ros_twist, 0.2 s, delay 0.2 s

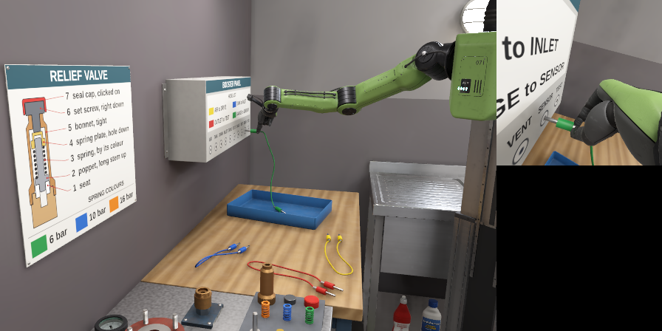R 360 -774 348, 10 -43 -90, -70 -67 24, 0, tips 15 38 124, 16 57 126, 7 44 65, -10 42 57. Base. Camera 1289 779 599, -48 -85 -22, -87 49 1

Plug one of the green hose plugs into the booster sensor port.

twist: {linear: {x: -0.035, y: 0.033, z: -0.002}, angular: {x: -0.09, y: 0.11, z: -0.03}}
gripper: {position: 0.000}
thumb: {thumb_x: 0.000, thumb_y: 0.000, thumb_z: 0.000}
index: {index_x: 0.000, index_y: 0.000, index_z: 0.000}
middle: {middle_x: 0.000, middle_y: 0.000, middle_z: 0.000}
ring: {ring_x: 0.000, ring_y: 0.000, ring_z: 0.000}
cmd_vel: {linear: {x: 0.000, y: 0.000}, angular: {z: 0.00}}
